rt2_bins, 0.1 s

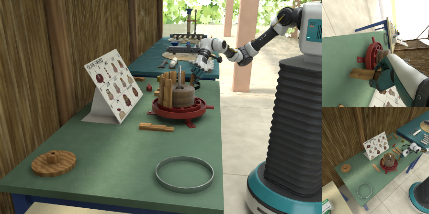R 543 -378 121, 50 -29 -82, 50 87 0, 18, tips 15 23 124, 15 68 125, 6 44 67, -10 41 60, -21 41 54. Base. Camera 1617 706 560, -58 -73 -36, -79 62 0

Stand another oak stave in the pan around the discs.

0 128 127 129 127 126 128 246 128 128 128 128 128 128 128 128 128 128 128 128 128 128 128 128 128 128
